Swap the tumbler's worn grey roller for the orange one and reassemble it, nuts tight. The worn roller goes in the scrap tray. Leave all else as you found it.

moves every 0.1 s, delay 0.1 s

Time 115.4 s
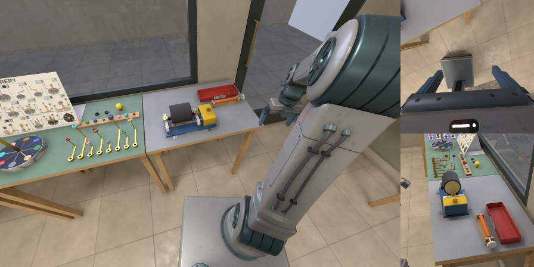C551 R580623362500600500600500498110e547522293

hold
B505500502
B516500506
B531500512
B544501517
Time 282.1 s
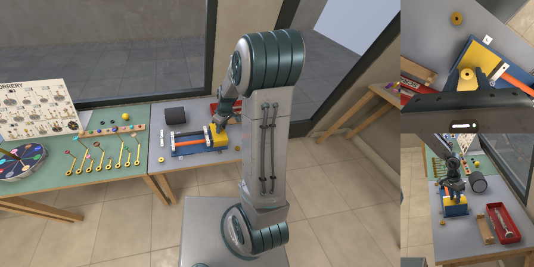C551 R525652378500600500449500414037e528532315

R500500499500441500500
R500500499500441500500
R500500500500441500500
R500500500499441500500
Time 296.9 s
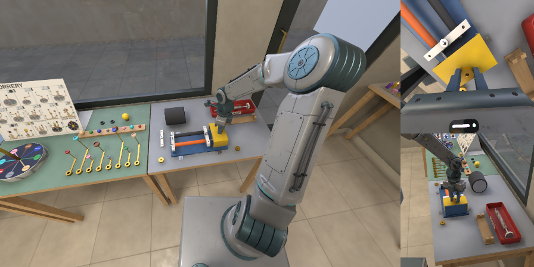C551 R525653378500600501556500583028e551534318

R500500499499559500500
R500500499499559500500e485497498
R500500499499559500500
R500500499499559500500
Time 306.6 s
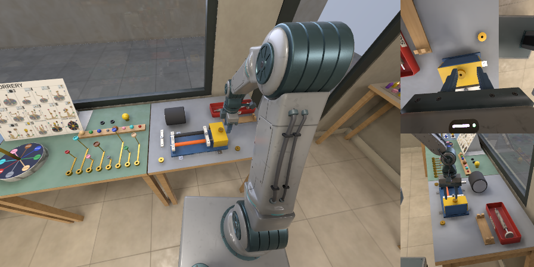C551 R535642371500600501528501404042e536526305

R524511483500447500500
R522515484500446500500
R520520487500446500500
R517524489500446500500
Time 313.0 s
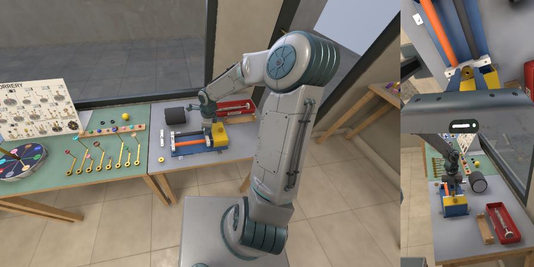C551 R506651375500600500531500595028e542534319

R501501500500560500500
R501501500500559500500
R501501500500559500500
R501501500500559500500
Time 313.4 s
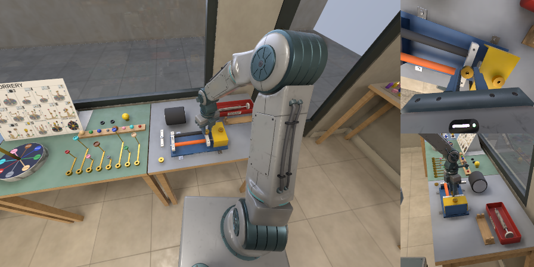C551 R506651375500600501594500535027e534532317

R501501500499559500500
R501501500500560500500
R501501500500560500500
R501501500500559500500
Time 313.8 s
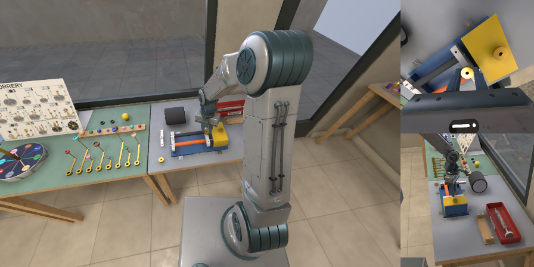C551 R506651375500600500586501448027e527531315

R501501500500559500500e488500497
R501501500500559500500
R501501500500559500500
R501501499500559500500
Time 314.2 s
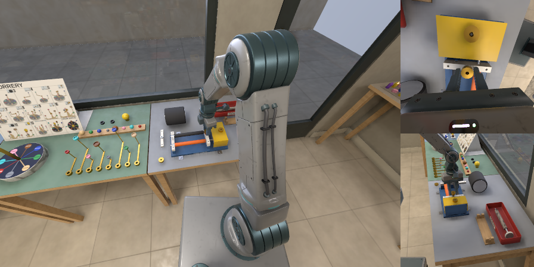C551 R506651375500600500514501401027e521531313

R501501499500559500500
R501501499500560500500
R501500499499556500500
R501500500499534500500
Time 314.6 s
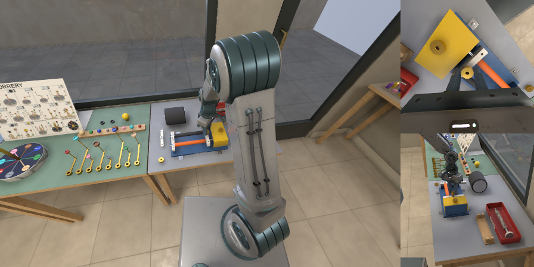C551 R506651374500600501432500426027e514532311

R501500500500512500500
hold
hold
R501501500500474500510
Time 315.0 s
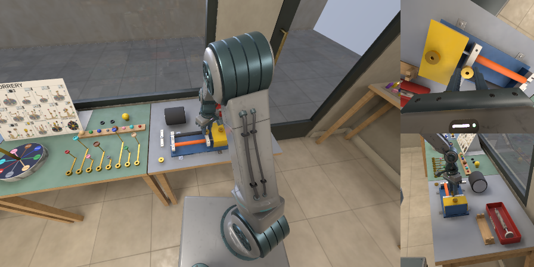C551 R506651375500600501425500434027e513532311

R501501500500449500500
R501501500500441500500
R500500499500440500500
R500499499500440500500
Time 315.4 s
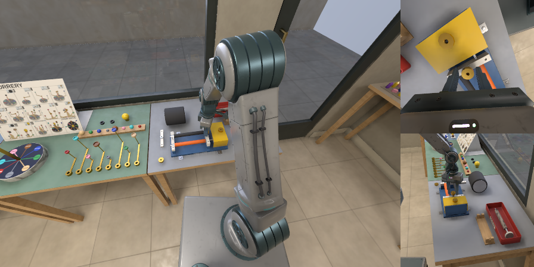C551 R507652374500600500497500400037e519531313

R500500500500441500500
R500500500500441500500
R499500500500441500500e518500506
R500500500500441500500
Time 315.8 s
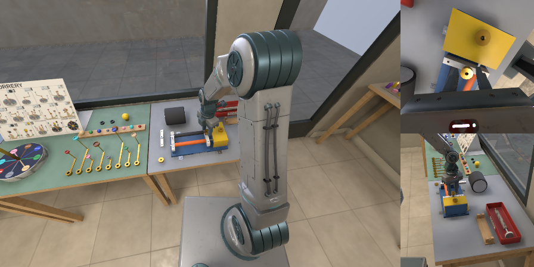C551 R506652374500600500576500435037e526531315

R501500501500441500500
R500500500500441500500
R500500500500441500500
R500500500500441500500
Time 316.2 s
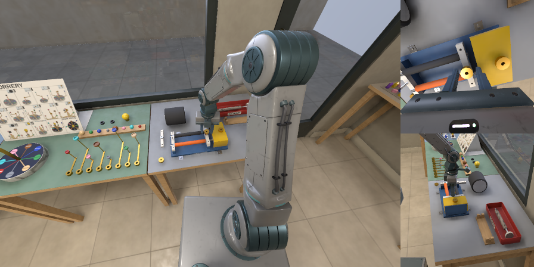C551 R507652375500600500598500519037e533532317

R500500500500441500500
R500500500500441500500
R500500500500441500500
R500500500500441500500
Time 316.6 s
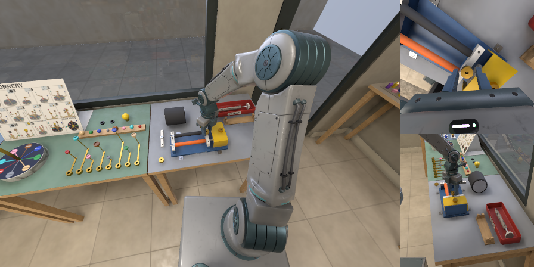C551 R506652375500600500547500588037e540534319

R500500500500441500500
R500500500500441500500
R500500500500441500500e523509508
R500500500500441500500
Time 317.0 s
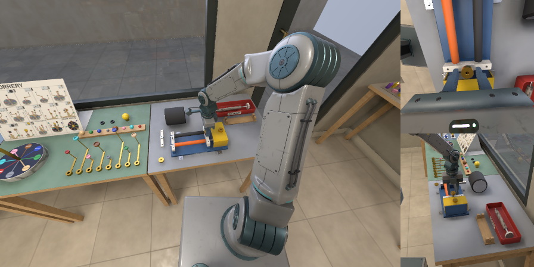C551 R507652375500600500460500592037e549536322

R500500500500441500500
R500500500500441501500
R500500500500445501500
R501500500500465500500
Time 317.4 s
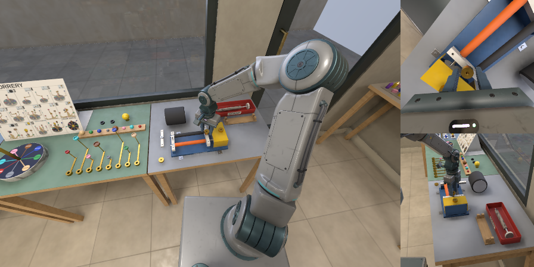C551 R506652375499600500404499529037e558541325

hold
hold
hold
R500500500500525500463
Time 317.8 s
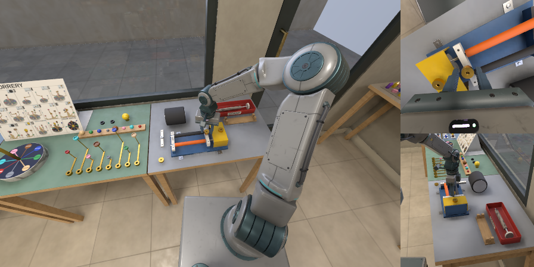C551 R507652375500600500402500518037e559542326

R500500500500550500500
R501500500500559499500
R501500500500559500500
R501500500500559500500
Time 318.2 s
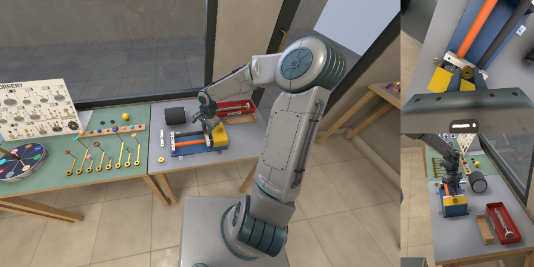C551 R506652375500600500445499584026e550537322

R501500500499559499500
R501500500499560499500
R501500500500560499500
R501500500500559500500
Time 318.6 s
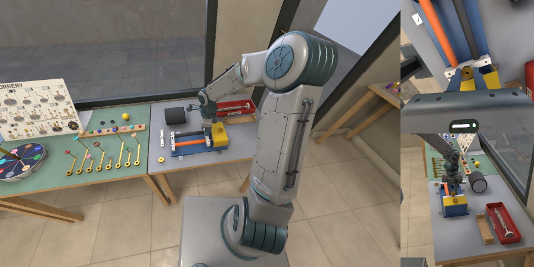C551 R506652375500600500532500595026e541534319

R501500500499559500500
R501500500499559499500
R501500500499559500500
R501500500500559500500e487498496
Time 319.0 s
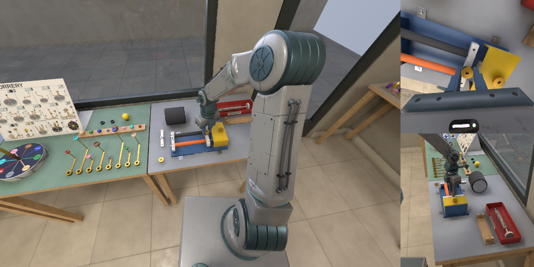C551 R506652375500600500594500535026e534532317

R501500500500559499500
R501500500500559500500
R501500500500559500500
R501500500499559499500
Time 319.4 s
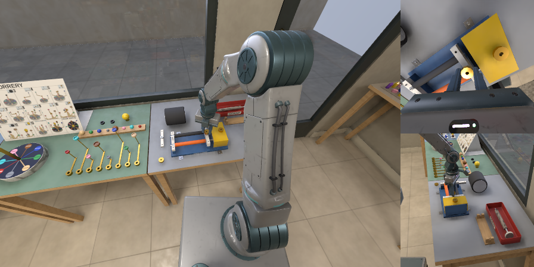C551 R506652375499600500586501449026e528532315

R501500500499559499500
R501500500500559500500
R501500500500560499500
R501500500499560499500
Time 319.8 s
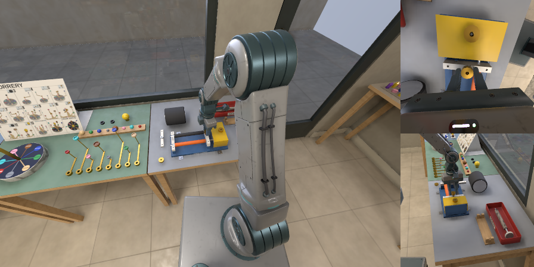C551 R506652375500600500513500401026e520532313

R501500499500559500500
R501500499500559500500
R501500499499555500500e488502497
R501500499499534500500
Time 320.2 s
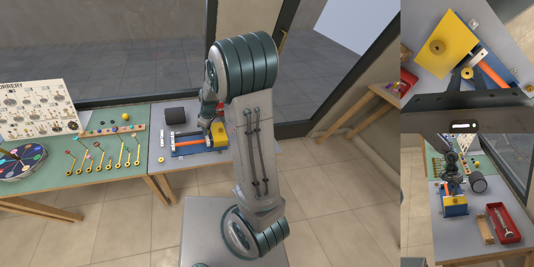C551 R506652375500600501433500426026e514532312

R501500499499512500500
hold
hold
R501500499500474500511
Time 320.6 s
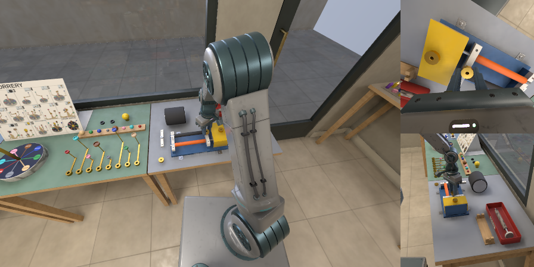C551 R506652375500600500425500434026e513532311

R501500499500449500500
R501500499499441500500
R500500500499440500500
R499500500500440500500
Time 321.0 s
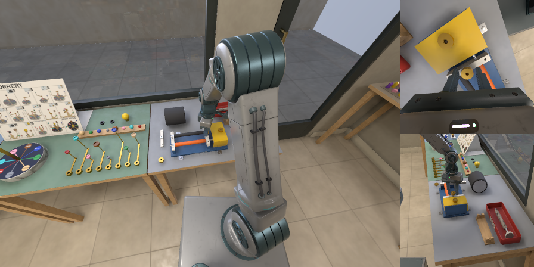C551 R507652374500600500497500400037e519532313

R500500500500441500500
R500500500500441500500
R500500500500441500500
R500500500500441500500
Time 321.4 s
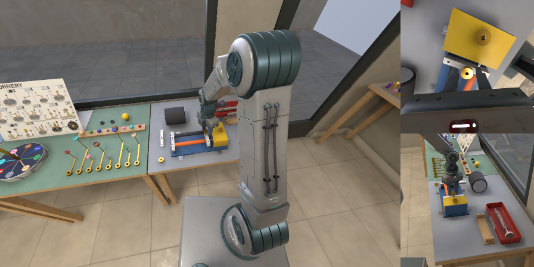C551 R506652374500600500576500435037e526532315

R500500500500441501500
R500500500500441501500e520502506
R501500500500441500500
R500500500500441500500
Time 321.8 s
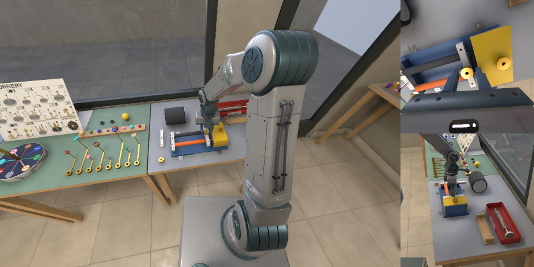C551 R506652375500600500598500519037e533532317

R499500500500441500500
R500500500500441500500
R501500500500441500500
R500500500500441500500
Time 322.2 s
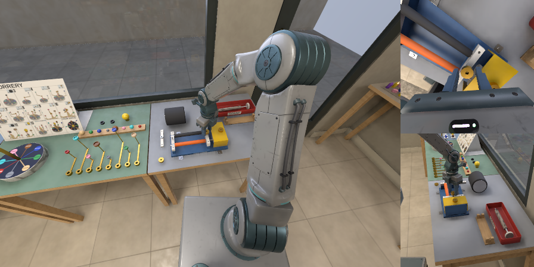C551 R506652375500600500547500588037e540534319

R500500500500441500500
R500500500500441500500
R500500500500441501500
R500500500500440501500e524510508
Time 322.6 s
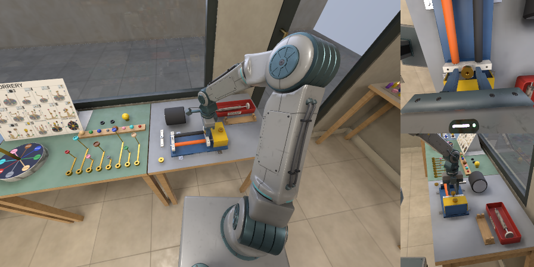C551 R506652375500600500460500592037e548536322

R500500500500440500500
R500500500500441500500
R500500500500446500500
R500500500500466501500
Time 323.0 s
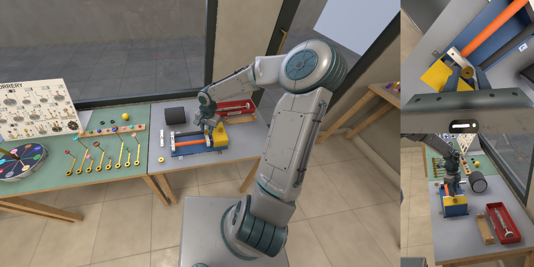C551 R506652375500600500404500528037e558541325

R500500500500488501500
hold
hold
R501500500500525500463
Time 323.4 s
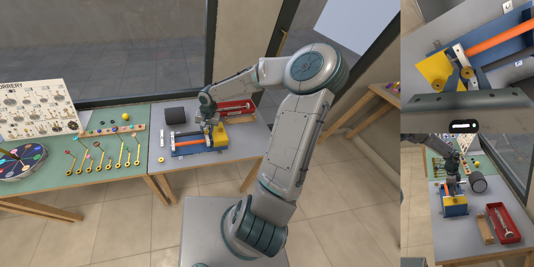C551 R506652375500600500402500518037e559542326

R500500500500550499500
R501500500500559499500
R501500500500560500500
R501500500500559499500
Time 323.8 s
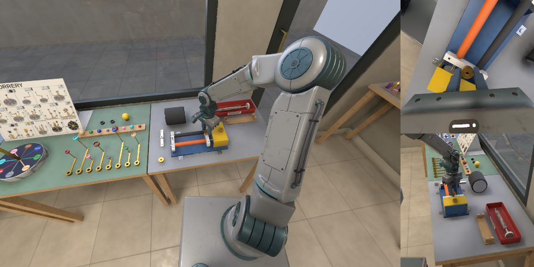C551 R506652375499600500446499584028e550537322

R500500500500559499500
R500500500500559499500
R500500500500559500500e484495495
R501500500500559500500
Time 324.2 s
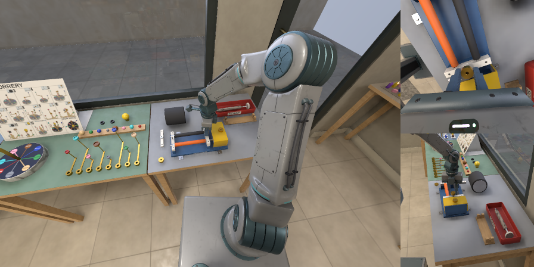C551 R506652375500600501531499595028e542534320

R501500500500560500500
R501500500500560500500
R501500500499559500500
R501500500499559500500
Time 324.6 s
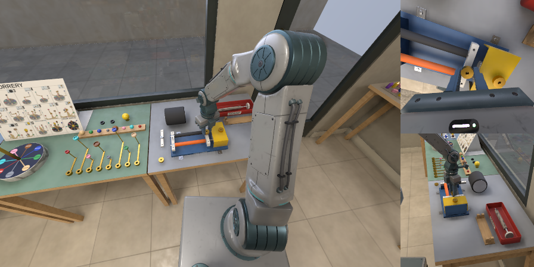C551 R506652375500600500594500535028e534532317

R501500500500559500500
R501500500500559499500
R501500500500559500500
R501500500500559500500
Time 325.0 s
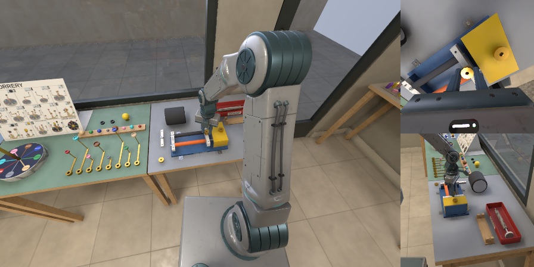C551 R506652375500600500586500449028e527532315

R501500500500559499500
R501500500500559499500
R501500500500560500500
R501500500500560500500e488501497
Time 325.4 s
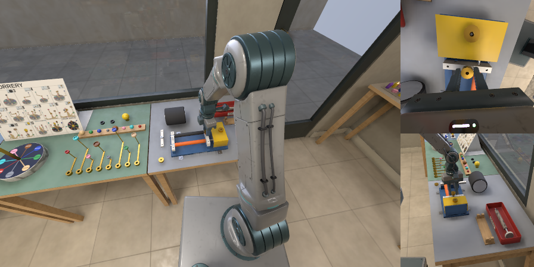C551 R506652375500600500513500401028e520532313

R502500500500559499500
R502500499500559499500
R501500499500555500500
R501500499500534500500
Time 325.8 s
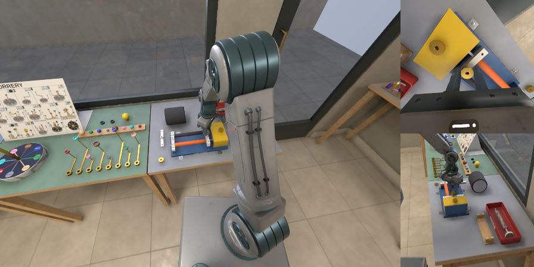C551 R506652374500600501433500426028e514532312

R501500499499512500500
hold
hold
R501500499500474500510
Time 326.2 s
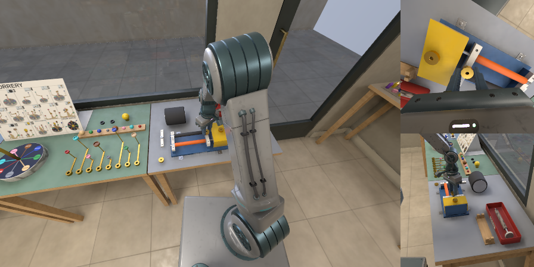C551 R506652375500600501425500434028e513532311

R501500499500449500500
R501500500499441500500
R500500500499440499500
R500500500500440500500
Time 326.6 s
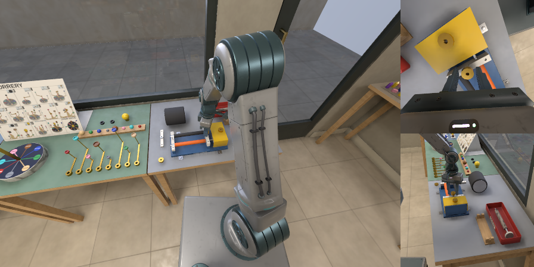C551 R507652374500600500497500400038e519532313

R500500500500441501500
R500500500500441500500
R500500500500441500500
R500500499500441500500
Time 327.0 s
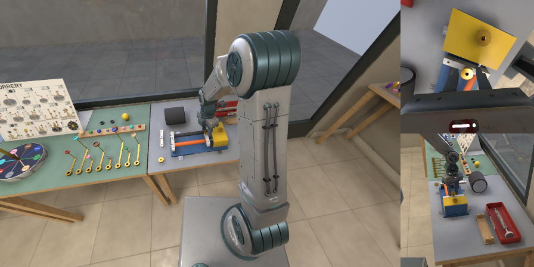C551 R507652375500600500576500435038e526532315

R500500500500441500500
R500500500500441500500e519502506
R500500500499441500500
R501500500499441500500
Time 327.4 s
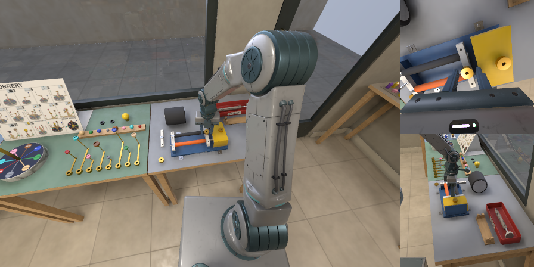C551 R507652374500600500598500519038e533532317

R500500500500441500500
R500500500500441501500
R500500500500441501500
R500500500500441500500
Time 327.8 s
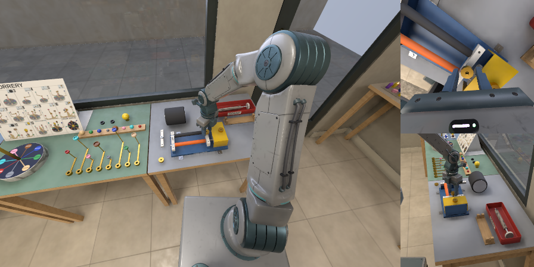C551 R507652375500600500547500588038e540534319

R500500500500441500500
R500500500500441500500
R500500500500441500500
R500500500500441500500
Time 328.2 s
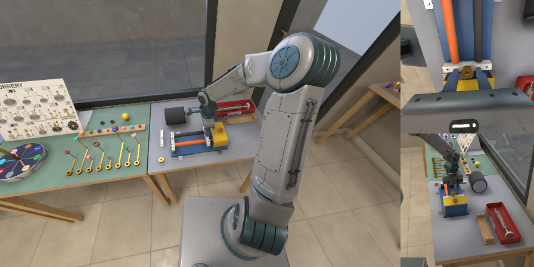C551 R506652375500600500460500592038e548537322

R500500500500441501500e524511509
R500500500500441501500
R500500500500445500500
R500500500500465500500
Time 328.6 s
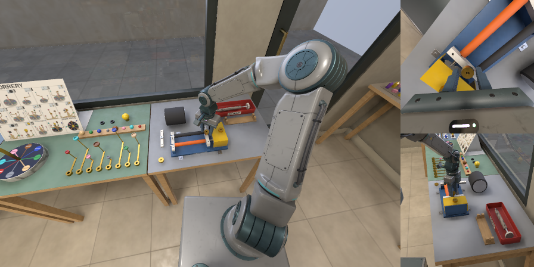C551 R506652375500600500404500529038e558541326

hold
hold
hold
R500500500500525500462
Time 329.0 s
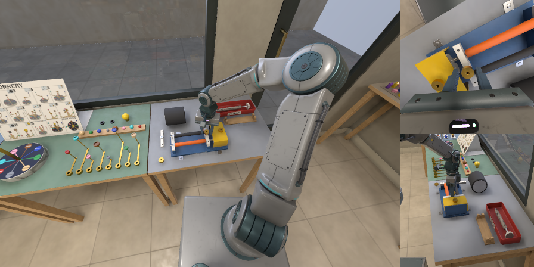C551 R507652375500600500402500518038e559542326

R500500500500550500500
R499500499500559499500
R501500499500559499500
R501500499500559499500
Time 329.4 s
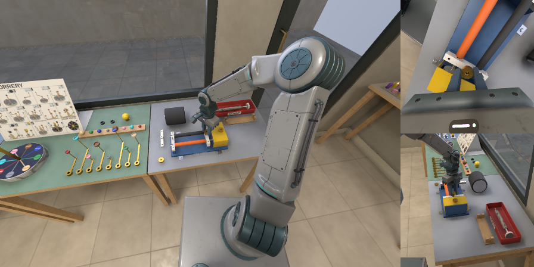C551 R506653375500600500445500584026e550537323

R500500499500559499500
R500500500500559500500
R500500500500559500500
R500500500500559500500
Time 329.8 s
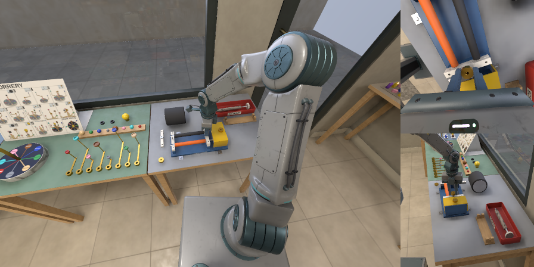C551 R506653375500600500531500595026e541534320

R500500500500559500500e485497495
R500500500499560500500
R501500500499560500500
R501500500500559499500
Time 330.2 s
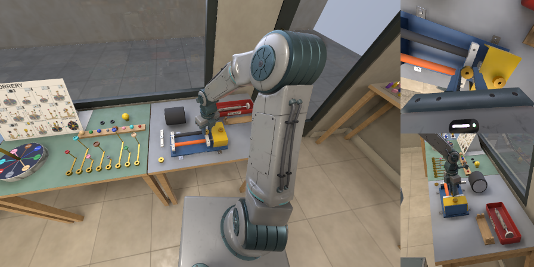C551 R506652375500600500594500535026e534533318

R501500500500559499500
R501500500500559500500
R501500500500559500500
R501500500500559500500
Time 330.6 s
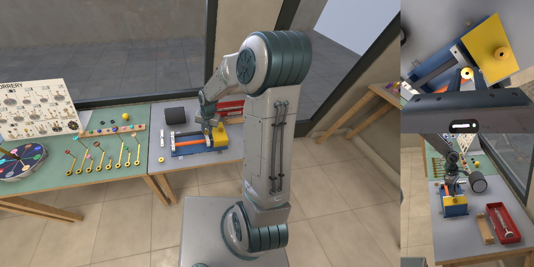C551 R506653374500600500586500449026e527532315

R501500500500559500500
R501500500500559500500
R501500500500559500500
R501500500500559500500
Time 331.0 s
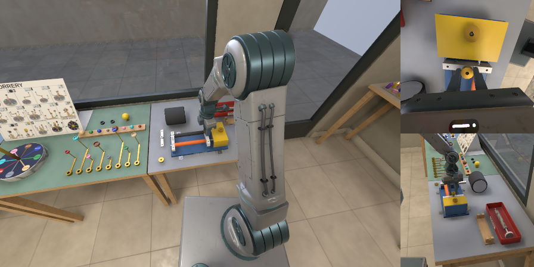C551 R506653375500600500514500401026e520532313

R501500499500559499500e487501497
R501500499500559499500
R501500499500555500500
R501500499500535500500
